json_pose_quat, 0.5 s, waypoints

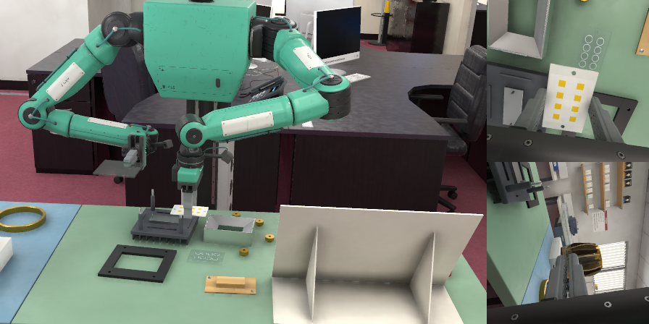R 301 -170 125, 100 0 0, 0 1 100, 4. L 579 80 123, 0 -1 -100, 100 4 0, 55. Base. Camera 2004 375 805, -93 -11 -35, -13 99 4
{"right": {"position": [0.301, -0.170, 0.125], "rotation": [0.501, 0.498, 0.502, 0.499], "gripper": 0.004}, "left": {"position": [0.579, 0.080, 0.123], "rotation": [0.001, 0.693, 0.721, -0.003], "gripper": 0.055}, "base": [0.000, 0.000, 0.000]}

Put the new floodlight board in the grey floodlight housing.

{"right": {"gripper": 0.000}, "left": {"position": [0.491, 0.002, 0.126], "rotation": [-0.001, 0.705, 0.709, -0.004], "gripper": 0.045}}
